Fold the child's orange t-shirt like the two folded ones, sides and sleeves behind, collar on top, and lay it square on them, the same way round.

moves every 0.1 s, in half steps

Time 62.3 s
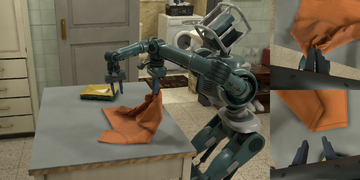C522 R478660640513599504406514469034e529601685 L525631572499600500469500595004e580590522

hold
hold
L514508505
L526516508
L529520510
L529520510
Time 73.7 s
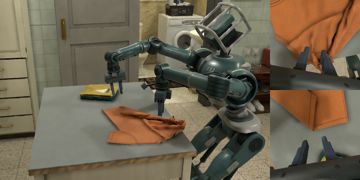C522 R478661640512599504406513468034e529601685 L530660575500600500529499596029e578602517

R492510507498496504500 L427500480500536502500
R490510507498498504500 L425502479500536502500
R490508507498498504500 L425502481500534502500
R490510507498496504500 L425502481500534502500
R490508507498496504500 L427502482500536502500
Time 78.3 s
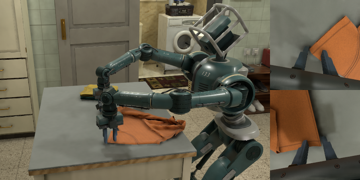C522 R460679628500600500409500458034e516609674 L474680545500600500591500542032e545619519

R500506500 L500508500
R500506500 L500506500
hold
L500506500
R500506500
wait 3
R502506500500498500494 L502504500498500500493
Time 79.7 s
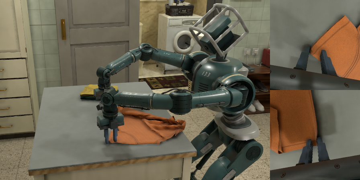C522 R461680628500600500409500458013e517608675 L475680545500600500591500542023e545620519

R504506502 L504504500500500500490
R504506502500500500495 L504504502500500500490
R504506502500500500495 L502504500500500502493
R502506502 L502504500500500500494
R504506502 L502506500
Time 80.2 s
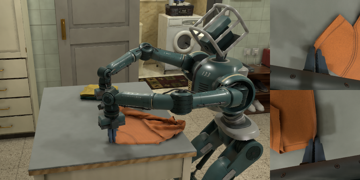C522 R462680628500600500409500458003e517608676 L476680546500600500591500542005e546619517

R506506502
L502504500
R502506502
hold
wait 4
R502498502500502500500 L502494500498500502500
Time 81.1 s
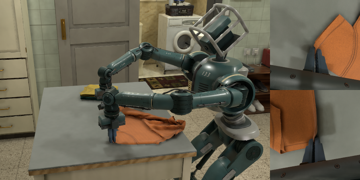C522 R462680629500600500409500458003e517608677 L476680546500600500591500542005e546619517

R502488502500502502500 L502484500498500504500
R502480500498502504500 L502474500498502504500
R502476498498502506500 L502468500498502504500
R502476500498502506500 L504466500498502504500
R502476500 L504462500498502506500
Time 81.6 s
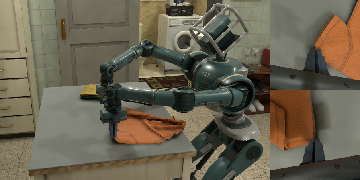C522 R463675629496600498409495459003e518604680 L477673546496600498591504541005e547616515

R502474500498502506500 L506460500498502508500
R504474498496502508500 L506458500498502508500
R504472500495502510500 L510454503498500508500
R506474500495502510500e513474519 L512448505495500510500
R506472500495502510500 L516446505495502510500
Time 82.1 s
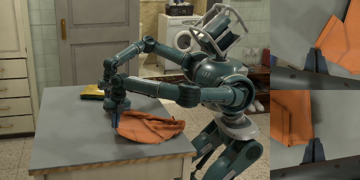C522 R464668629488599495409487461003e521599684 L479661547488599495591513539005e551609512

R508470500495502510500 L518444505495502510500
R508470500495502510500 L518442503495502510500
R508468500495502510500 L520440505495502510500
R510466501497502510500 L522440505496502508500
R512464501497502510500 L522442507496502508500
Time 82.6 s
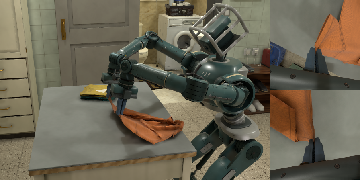C522 R466659629479597492410477463003e525593689 L484645548480597491590522537005e556602509

R514460501495502510500 L522440507497502510500e524464493
R516456503495502512500 L524438507495504512500e527466492
R520452503495502512500 L528436508495504512500e527470492
R524450505495504512500 L528436508495504512500e525472491
R526448506495504512500 L530436508495502512500
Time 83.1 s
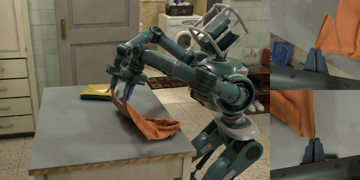C522 R471647630468594488412466467003e531587696 L491629550469594488588533533005e562594507

R528444506495504512500 L532434508495502512500
R530442508497502512500e537472524 L533434510495504512500
R532440508497502510500e539472524 L535432510495504512500
R536440508495504510500e538476526 L535434510495504512500
R536440508495504512500e536478528 L535434510495502512500
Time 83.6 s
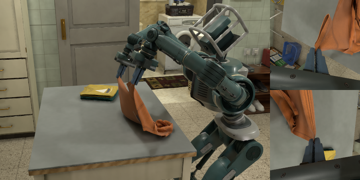C522 R480631631458590486415456471003e540580703 L500611552458590486585544529004e569586506

R533442510495504512500e536480526 L535436510497502512500
R534442508495502512500 L537434510497504512500
R538442508497502512500 L537436510495504510500
R538440508497502510500 L539436510495502510500
R540440508497502510500e525498522 L539436510497502510500
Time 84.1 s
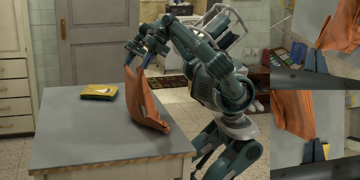C522 R489616634449584484419446475003e550576709 L510594555449585484581553525004e576580506

R542438509497502510500e523502523 L541434511497502510500
R543438511497504510500e523500521 L541434511495502512500
R545436511497502510500e517504519 L543434511495502512500e533468512
R545438511497502510500e507510518 L543436511497502510500e545464513
R545440511497502510500e507508514 L543438511497502510500e545464513
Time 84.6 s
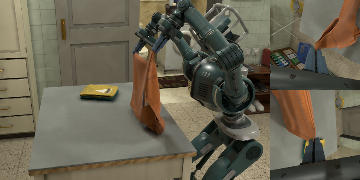C522 R501599636441579483425438478003e554577715 L522577558441579483576562522004e584572509

R545442511497504512500e505506510 L543442511497502510500e537472512
R546446509497502512500e509500509 L543446511497502512500
R544452509497502510500e512498507 L542450509495502512500
R541456511497502510500e508500504 L542454509495502510500
R539460510498502508500e508500504 L539460510498502508500
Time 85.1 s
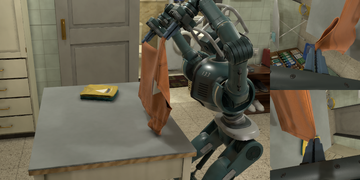C522 R513586639433572482431431481003e557577717 L533563560433572482570569519004e592566512

R540464508498502506500 L537464510498502506500
R540468508498502506500 L538468508498502506500
R540468508500502506500 L540468506500502506500
R538470508500500504500 L538470506500500506500
R538472508500500506500 L536472508498500506500
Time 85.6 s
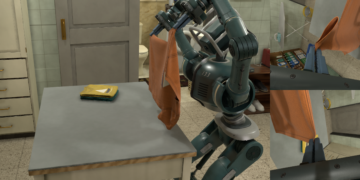C522 R524578641429568482434427483003e561575718 L543555562429568482566573517004e598563514

R536476508498502506500e504498500 L536474508498500506500
R538478508498502506500e502498500 L536478508498502506500
R536480506500500504500 L536482506
R534484508500500506500 L532484506500500504500
R520490505 L522490505500500504500
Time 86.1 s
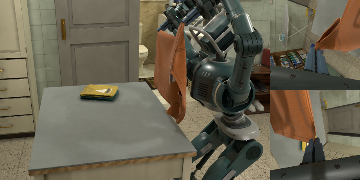C522 R533572643426564482438423484003e563574718 L552550564426565481563576516004e602561516

hold
hold
hold
hold
hold
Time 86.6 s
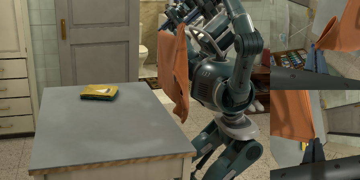C522 R533572643426564482438423484003e564574718 L552550564426564481563576515004e603561516

hold
hold
hold
hold
hold
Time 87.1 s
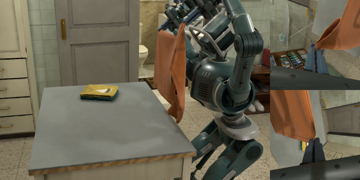C522 R533572643426564482438423484003e564574718 L552550564426565481563576515004e603561516

hold
hold
hold
hold
hold
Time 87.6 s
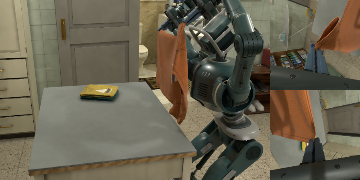C522 R533572643426564482438423484003e564574718 L552550564426565481563576515004e603561516

hold
hold
hold
hold
hold
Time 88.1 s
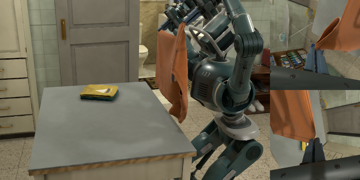C522 R533572643426564482438423484003e564574718 L552550564426565481563576515004e603561516

hold
hold
hold
hold
hold
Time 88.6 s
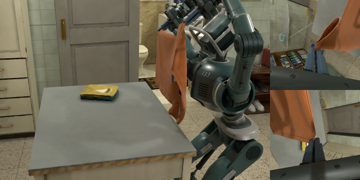C522 R533572643426564482438423484003e564574718 L552550564426565481563576515004e603561516

hold
hold
hold
hold
hold
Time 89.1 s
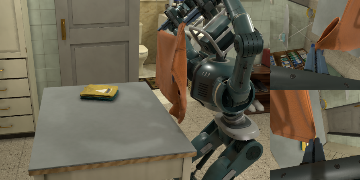C522 R533572643426564482438423484003e564574718 L552550564426565481563576515004e603561516

hold
hold
hold
hold
hold
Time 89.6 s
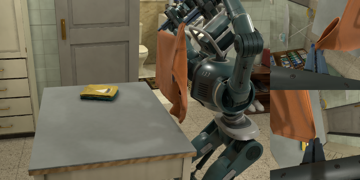C522 R533572643426564482438423484003e564574718 L552550564426565481563576515004e603561516

hold
hold
hold
hold
hold
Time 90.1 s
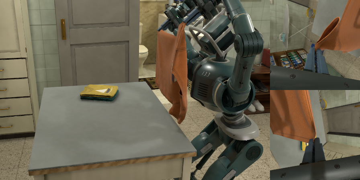C522 R533572643426564482438423484003e564574718 L552550564426565481563576515004e603561516

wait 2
R500502500 L500502500
R500516502 L500514500
R498530502 L498526500
R496536500 L496534500
R494536500 L494534500
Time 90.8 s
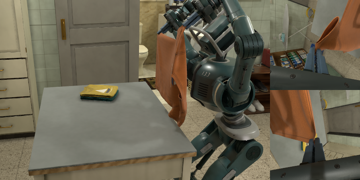C522 R532577643426564481438423484003e563576720 L552554564426564481563576515004e602562513

R494536500 L494534500
R492534500 L494534500
R488532499 L490532497e503510486
R486532497500500498500 L486532497
R482532495 L482530497500500498500
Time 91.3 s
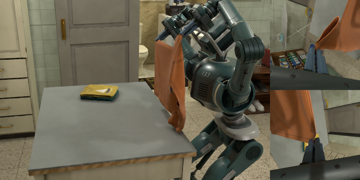C522 R530586643426565482437424484003e561580722 L550563564426564481562577515004e602565510

R478532495e496508504 L478530495
R474532494500500498500 L472530492
R472530494 L468530492502500498500
R466528492 L465530490
R464528492 L463530490
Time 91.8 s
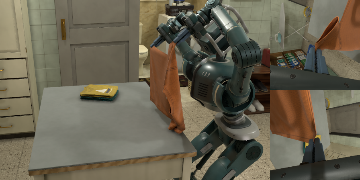C522 R523594641427565482437424484003e558582722 L542571562427566482564575516004e598569506

R465530490500500498500 L461530490
R465530490 L461530490500500498500
R465530490 L459530489
R464530492 L461530490
R464530492500500498500 L463530490
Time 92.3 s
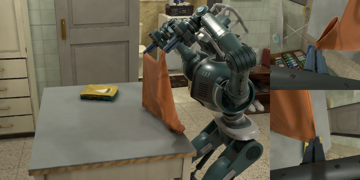C522 R513602639427566482436425484003e553585721 L531579559428567482565575516004e593573504

R466530492 L462530492500500498500e488512493
R467530490e488506495 L464532492e490510493
R468530492 L464532492500500498500
R468532492500500498500 L466532492
R468534492 L465532490502500498500
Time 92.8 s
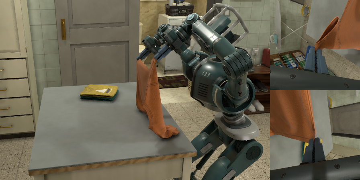C522 R504610637428568482434426484003e549588720 L522587557429568482566574516004e589576502

R468534492500500498500 L464534492
R468534492500500498500 L465534490500500498500
R466532492 L464534492
R466532492500500498500 L464534492500500498500
R468534492 L464534492
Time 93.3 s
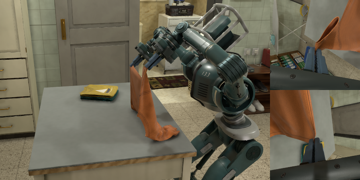C522 R496619635430569482433428484003e544591718 L512597555430569482567572517004e584580500

R468534492500500498500 L465534490500500498500
R468534492 L464534492
R468532492502500498500e487504489 L463534490502500498500
R468532492 L462532492
R468532492500500498500 L465534490500500498500e488510499
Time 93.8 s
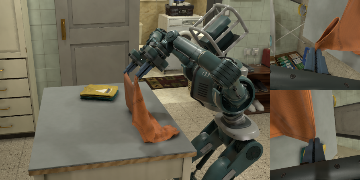C522 R487628632431570483432429483003e540593715 L503605552431570483568571517004e580584500

R468534492 L464534492500500498500
R468532492500500498500 L464532492
R470532492 L465534490500500498500
R468532492500500498500 L465536490
R468532492 L462534492500500498500
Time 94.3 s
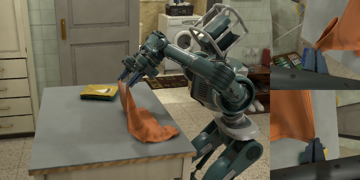C522 R479637630432572483430430483003e535597712 L493615550432572483570570517004e575588500

R470534492500500498500 L462534492502500498500
R470534492 L464534492
R470532492500500498500 L465534490
R470532492 L463532490500500498500
R470530492 L464534492
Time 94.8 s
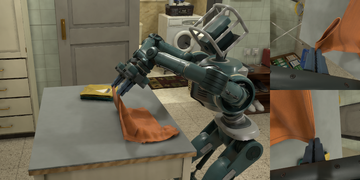C522 R471645628434573484429432483003e531600709 L483624547434573483571568518004e570592501

R470530492500500498500e487506483 L464534492500502498500
R472530494 L464534492
R474528492500500498500 L467532490502500498500
R474528494 L466532492
R474528494502500498500 L466532492500500498500e481508511
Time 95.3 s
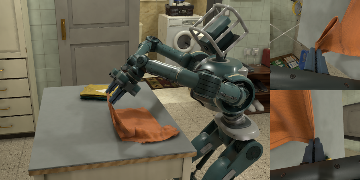C522 R463653627435574484428433483003e527603705 L474632545435574484572567518004e565596502

R474528494 L466532492
R476528493 L466530492
R476526493 L466532492
R476526495500500498500 L466532492500500498500
R476526495 L469532490
